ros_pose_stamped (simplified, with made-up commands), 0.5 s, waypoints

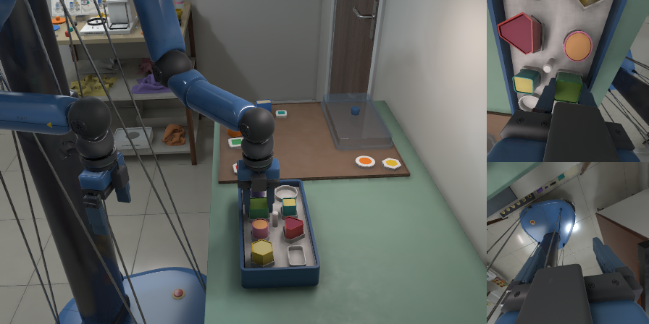R 150 -221 166, 0 0 -100, 0 -100 0, 94. L 418 -28 71, 0 0 -100, -97 -26 0, 44. Base. Camera 607 -883 793, -21 80 -56, 97 23 -3
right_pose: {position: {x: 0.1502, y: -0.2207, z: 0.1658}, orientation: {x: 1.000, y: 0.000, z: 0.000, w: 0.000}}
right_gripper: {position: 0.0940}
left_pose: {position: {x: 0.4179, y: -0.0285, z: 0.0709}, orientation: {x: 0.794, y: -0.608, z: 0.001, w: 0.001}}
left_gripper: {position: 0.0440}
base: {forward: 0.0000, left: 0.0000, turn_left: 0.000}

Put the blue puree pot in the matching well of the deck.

right_pose: {position: {x: 0.1504, y: -0.2207, z: 0.1658}, orientation: {x: 1.000, y: 0.000, z: 0.000, w: 0.000}}
left_pose: {position: {x: 0.4179, y: -0.0285, z: 0.0696}, orientation: {x: 0.794, y: -0.608, z: 0.001, w: 0.001}}
left_gripper: {position: 0.0540}
base: {forward: 0.0000, left: -0.0001, turn_left: 0.000}
